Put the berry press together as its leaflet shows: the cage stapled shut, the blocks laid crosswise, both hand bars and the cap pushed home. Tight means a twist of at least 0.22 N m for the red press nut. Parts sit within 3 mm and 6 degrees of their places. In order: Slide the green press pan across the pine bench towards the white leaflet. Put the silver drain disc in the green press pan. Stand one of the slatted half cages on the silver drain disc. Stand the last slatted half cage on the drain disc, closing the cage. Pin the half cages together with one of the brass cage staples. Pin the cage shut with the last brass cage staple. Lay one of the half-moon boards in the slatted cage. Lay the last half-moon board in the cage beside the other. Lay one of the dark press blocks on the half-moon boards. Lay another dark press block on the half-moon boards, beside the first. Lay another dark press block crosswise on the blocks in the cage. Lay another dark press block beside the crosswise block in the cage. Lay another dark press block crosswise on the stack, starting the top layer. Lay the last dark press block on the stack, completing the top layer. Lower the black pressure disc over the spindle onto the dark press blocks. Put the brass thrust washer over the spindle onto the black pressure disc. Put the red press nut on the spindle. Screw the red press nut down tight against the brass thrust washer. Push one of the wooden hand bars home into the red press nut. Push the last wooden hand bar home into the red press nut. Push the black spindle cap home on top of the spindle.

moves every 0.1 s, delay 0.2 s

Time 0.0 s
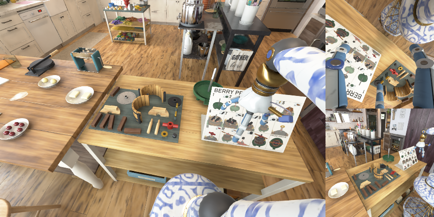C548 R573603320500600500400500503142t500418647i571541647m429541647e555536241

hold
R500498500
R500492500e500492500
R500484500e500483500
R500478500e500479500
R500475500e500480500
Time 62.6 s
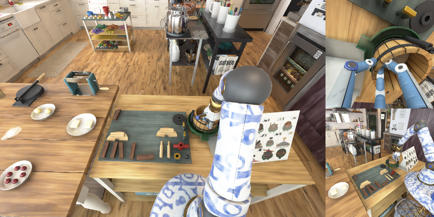C548 R570669368503599512515488598003t500485645i505505646m495505646e547551305

R500498500
hold
hold
hold
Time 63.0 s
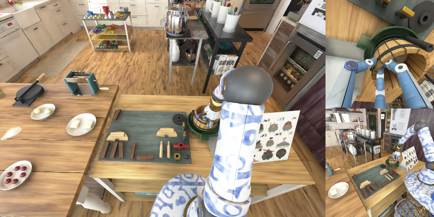C548 R570668368503599512515488598003t500485645i505505646m495505646e547551305

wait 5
R500501500
R500502500499499501500
R500503500
R500503500
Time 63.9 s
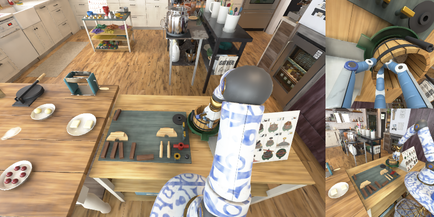C548 R570668368503599511515488598003t500485645i505505646m495505646e547551305

R499504500
R500504500
R500504501
hold
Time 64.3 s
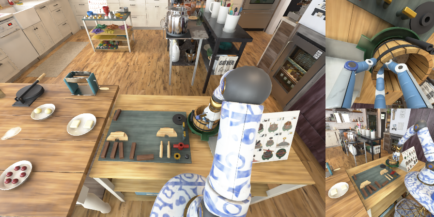C548 R570670369503599511515489598003t500484645i505505646m495504646e548552306

hold
R500497500
R499492500
R499493499
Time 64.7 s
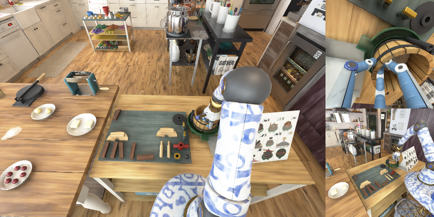C548 R570670368503599511515489598003t500484645i505505646m495504646e548552307

R500496499
hold
hold
hold
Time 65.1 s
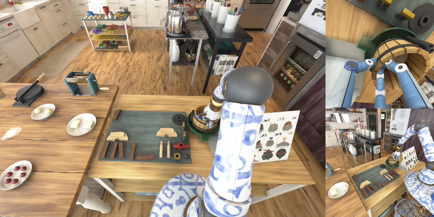C548 R570668368502599511515489598003t500484645i505505646m495505646e548551305

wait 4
R499500500499501500500
R499501500499502500500
R500502500
R500503500
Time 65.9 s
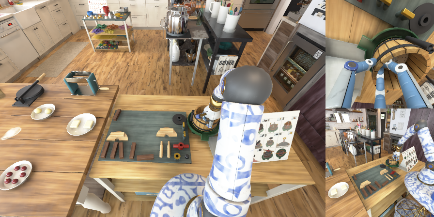C548 R569668368503600510516490598003t500484645i505505646m495505646e547551305

R500504500m533479466
R500505500t500526484
hold
hold
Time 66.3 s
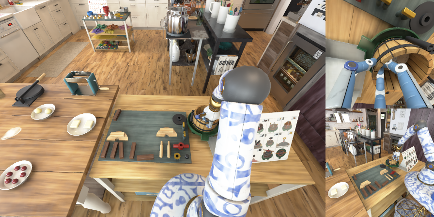C548 R570669368503600510516490598003t500485645i505505646m495505646e547552306

R500505501
hold
R500504500
R501499500
R502494501500499500500m533479467
R502493501
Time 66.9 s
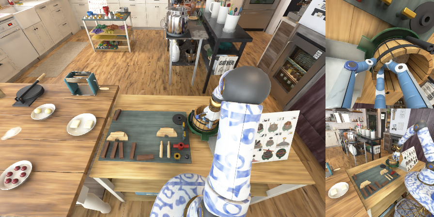C548 R570669368503600509516490598003t500484645i505505646m495505646e547552306

hold
hold
hold
hold
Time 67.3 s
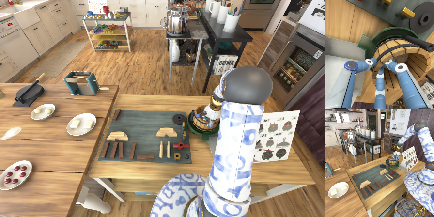C548 R570668368503600509516490598003t500484645i505505646m495505646e548551305

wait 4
R500501499502500500500
R500503499503500499500
R500503499
R500504499501500500500m533479466
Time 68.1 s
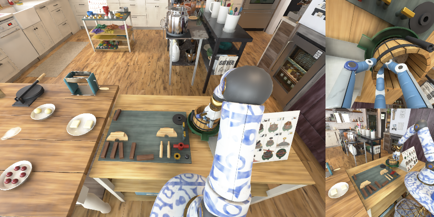C548 R570668368503599510515489598003t500484645i505505646m495505646e548551305

R500505500
R500504500
R500504500m533479467
hold
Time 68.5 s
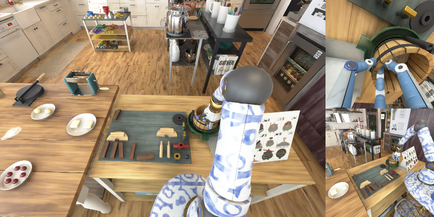C548 R570670368503599512515487598003t500484645i505505646m495504646e548551306

hold
hold
R501499502
R501497502
R500496501499500501500e497501501
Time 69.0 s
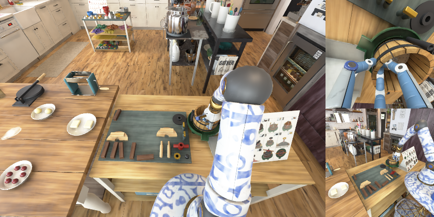C548 R570670368503599512516487598003t500484645i505504645m495504646e548551306

R500496500498499501500
hold
hold
hold
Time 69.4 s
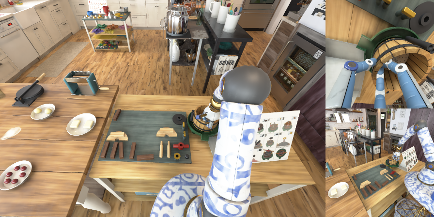C548 R570669368502599511515489598003t500484645i505505646m495504646e547551306

hold
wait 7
R499500500500501500500
R499501500
R500502500
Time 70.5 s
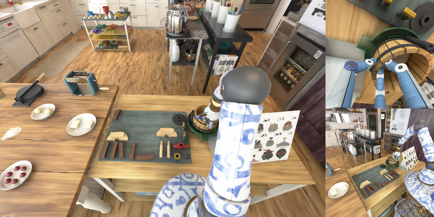C548 R570669368502599510515490598003t500484645i505505646m495504646e547551306

R501503500
R500502500
R500501500
hold
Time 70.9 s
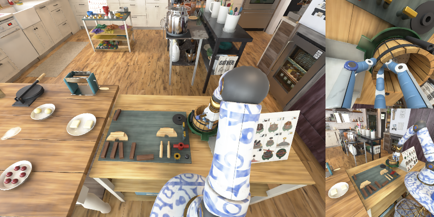C548 R570670368502599510516490598003t500484645i505505646m495504646e547552307

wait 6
Rt500522488i473483476m528482475
Rt500509496i489493492m512492492
Rt500499500i501500500m499500500
Ri501500500m499500500
Rt500499499i501500499m499500499
Rt500498499i501500499m499500499
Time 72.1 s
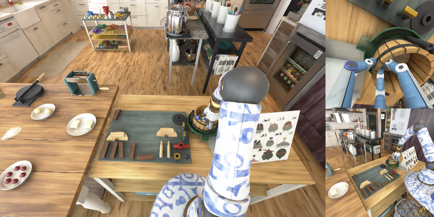C548 R570671368502599510516490598006t500483646i506506646m494505647e547552307

Rt500495500i505502499m495502499
Rt500490501i513506500m486506500
Rt500493501i514506500m486506500
Rt500497501i508503501m491504501
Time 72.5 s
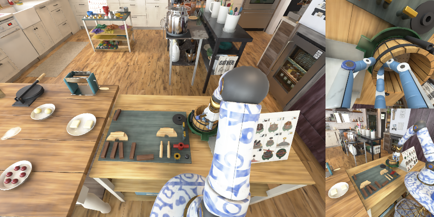C548 R570671368502599510516489598012t500480645i508507646m492507646e547552307

Rt500502501m497501501
Rt500503501
Rt500504500
hold
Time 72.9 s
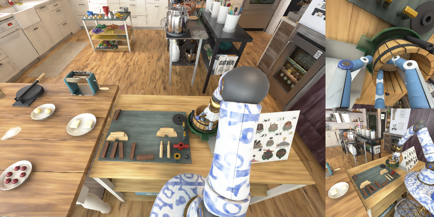C548 R570671368502599510516489598033t500473647i520512646m480512647e547552307

hold
hold
R500499500
R500495500
R499489499
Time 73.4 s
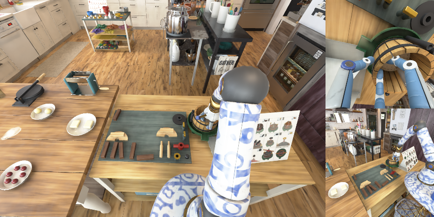C548 R570671368502599510516490598030t500477647i520512646m480512647e547552307

R491483499
R481479498
R471484496499493500500
R467493495499484499500
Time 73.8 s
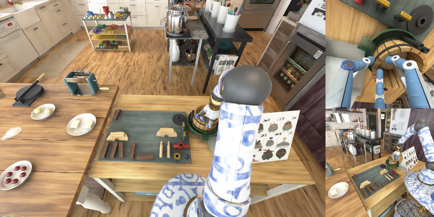C548 R567665368502599510516489598030t500477647i520512646m480512647e546550304

R472499496498477498500
R480502496497472498500
R484503496497470498500
R485503496498469498500
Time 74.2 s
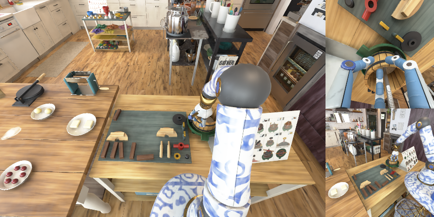C548 R555662366502600509489491599030t500477647i520512646m480512647e541547300

R485502496498469499500
R485502496497470499500
R485503497498470499500
R485503497498470499500
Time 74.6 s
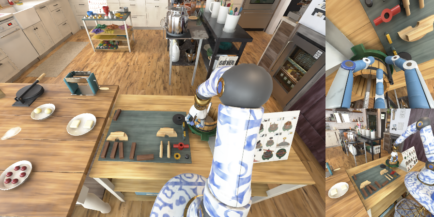C548 R548663364501600506444496583030t500477647i520512646m480512647e542547300

R485503496498469499500
R485503496498469499500
R485503496498470500500
R485503496498471500500
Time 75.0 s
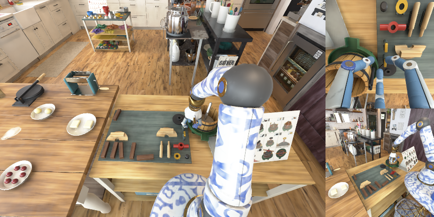C548 R541665363500600503412499548030t500477647i520512646m480512647e543547301

R488507497498476500500
R491512498499482500500
R495513499500490500500
R498512499
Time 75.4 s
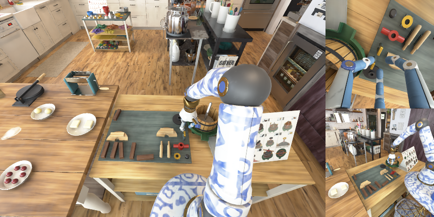C548 R535668361500600500400500510030t500477647i520512646m480512647e544548302

R500509499
R501505500500500500500
hold
hold
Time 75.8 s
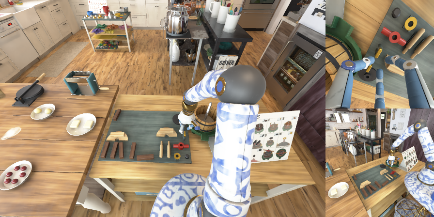C548 R535672361500600500400500504030t500477647i520512646m480512647e544551305

R500506499
R500513498
R500520498499500500500
R500523498
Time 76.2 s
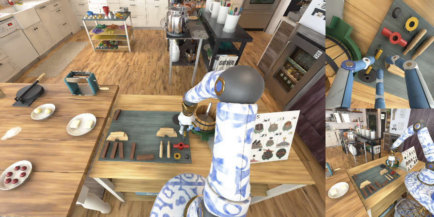C548 R535674361500600500400500504030t500477647i520512646m480512647e544551306

R500520499
R501514499
R501507499
R500502500
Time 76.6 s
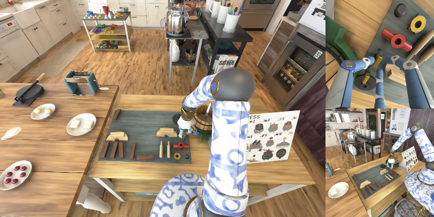C548 R535683360500600499400500504030t500477647i520512646m480512647e544556311

hold
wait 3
Rt500505500i496498500m505497499
hold
Rt500505500i496498500m505497500
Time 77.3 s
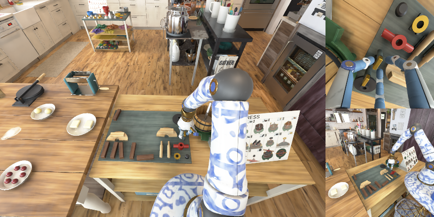C548 R535685360500600499400500504030t500477647i520512646m480512647e544557312

Rt500505500i496498500m504498500
Rt500505500i496498500m504498500
Rt500500499i496497500m505497500
Rt500499500i496497500
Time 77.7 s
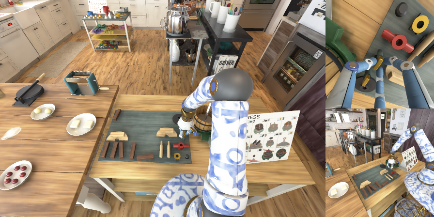C548 R535685360500600499400500504017t500484647i515509647m486508647e544557312

Ri496497500m500499500
Ri495497500
Ri495497499
Rt500503499i498499499m502499499
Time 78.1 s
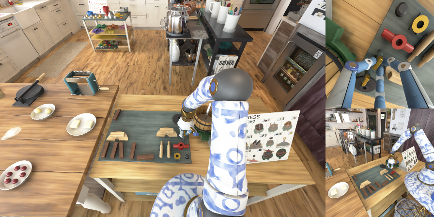C548 R535685360500600499400500504013t500482647i511507647m488507647e544557312

Rt500514493i486491490m516491490
Rt500525486i475484479m528484479
Rt500530480i470480470m531481472
R500495500i472480472m527482475
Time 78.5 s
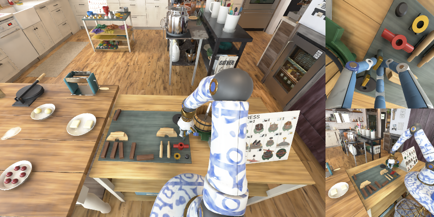C548 R535685360500600499400500504005t500484646i506505645m493505644e544557312

R500486500i471481471m528482473
R500476500
R500467500t500528482
R504464509500501500500
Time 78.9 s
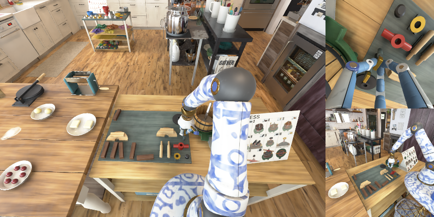C548 R535680360500600499400500504003t500486646i505505644m495505644e544555311

R511465524500503500500
R517467535499505500500
R520468539499506500500
R520469540500506500500
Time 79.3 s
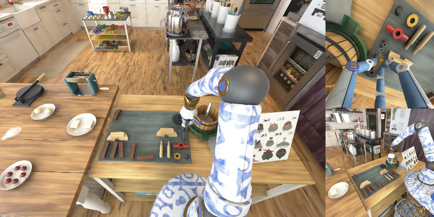C548 R538665367500600500400500507003t500486646i505505644m495505644e545550305

R520469540501505500500
R517476535500505500500
R513489526500504500500
R508501516
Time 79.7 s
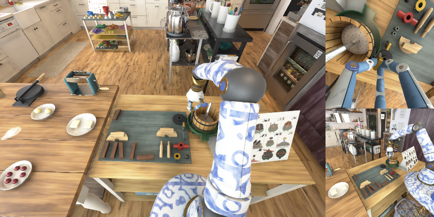C548 R547651384500600499401500515003t500486646i505505644m495505644e548555309

R503508506
R501508501
R500506500
R500503500
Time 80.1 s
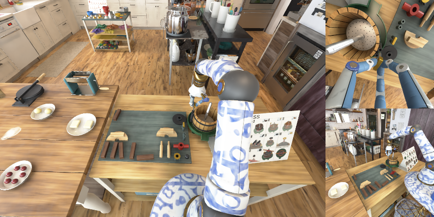C548 R550652390500600499402500518003t500486646i505505644m495505644e550560315

hold
hold
hold
R500500500
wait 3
R501503499500501499500
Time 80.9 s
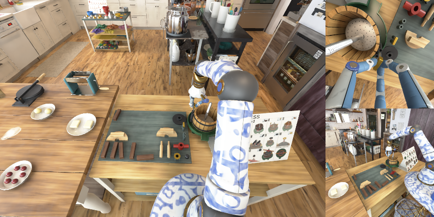C548 R550653390500600499402500518003t500486646i505505644m495505644e550560315

R501505498
R501505499501501500500
R501504500
R500504500
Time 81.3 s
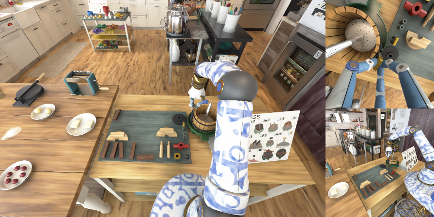C548 R550655390501600499402501519003t500486646i505505644m495505644e550560315

R500505500
R500505500
R500505499
R500503500
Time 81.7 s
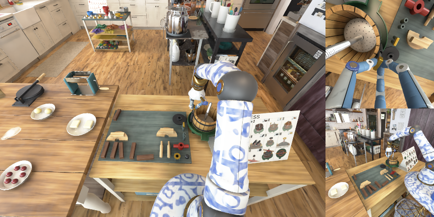C548 R550657390501600500402501519003t500486646i505505644m495505644e550561315

R500501500
hold
hold
R500508500
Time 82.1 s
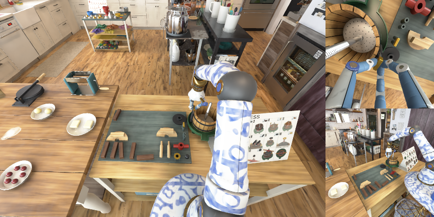C548 R550658390501600500402501519003t500486646i505505644m495505644e550561316

R501516500
R501517500
R500514500
R500507499
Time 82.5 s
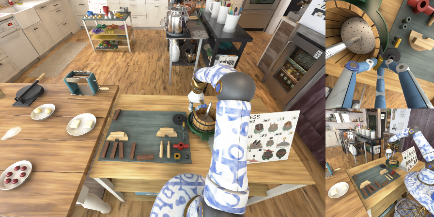C548 R550663390501600500402501519003t500486646i505505644m495506644e550562317

R500502499
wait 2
Rt500515492i484489488m516489489
Rt500499500i499500500m501500500
Ri501500500m499500500
Rt500499500i501500500m499501500
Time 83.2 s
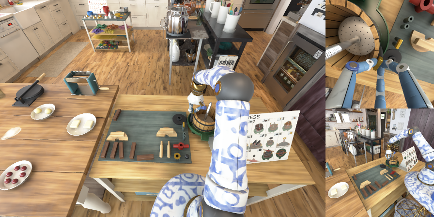C548 R550665390501600500402501519005t500485646i506506645m494506644e550564318

Rt500499500i501500499m499500499
Rt500497500i502500499m498500499
Rt500491500i511505500m490504501
Rt500489501i514505501m487505502
Rt500489501m489504502
Rt500495501i505501501m495501501
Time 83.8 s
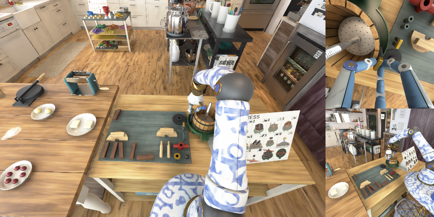C548 R550665390501600500402501519013t500482645i510508645m490508644e550564318

Rt500502501
Rt500505501m500500501
Rt500504500
hold
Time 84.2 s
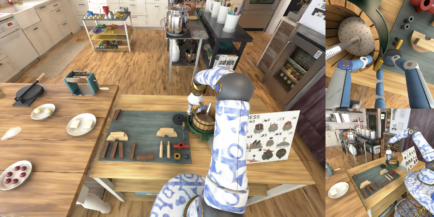C548 R550665389501600500402501519033t500473647i520512646m480511646e550564318

R500497500
R500493501t500501500
R500484501
R500472500
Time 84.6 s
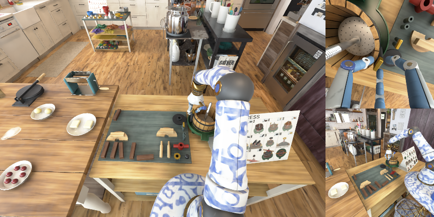C548 R550665389501600500402501519030t500476647i520512646m480512647e550563318

R491474493500497500500
R477492481499493500500
R468510474499491500500
R468520473499490500500
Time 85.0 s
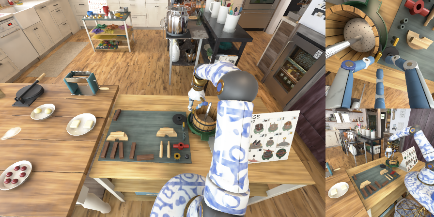C548 R548656389501600500402500517030t500477647i520512646m480512647e549559314

R477525480499493500500
R490527491500497500500e493505507
R498524498500499501500e496508509
R501517500e500507507
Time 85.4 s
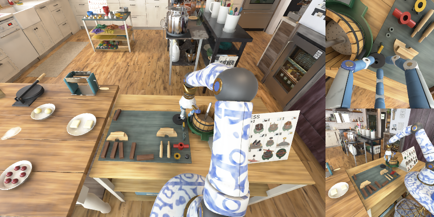C548 R536663378501600499400501505030t500477647i520512646m480512647e545556312

R500511500
R500506500
hold
hold
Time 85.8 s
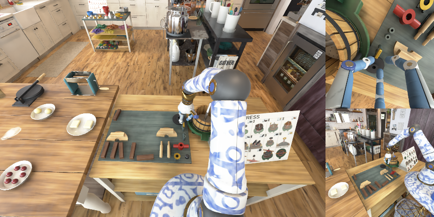C548 R535672378500600499400500504030t500477647i520512646m480512647e544559315

R500500500
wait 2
R500506499
R500513499
R500520500
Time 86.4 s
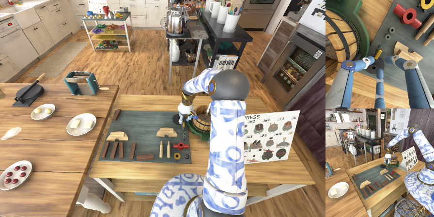C548 R535672378500600499400500504030t500477647i520512646m480512647e544559315

R500524500
R500521500
R500514500
R500507499
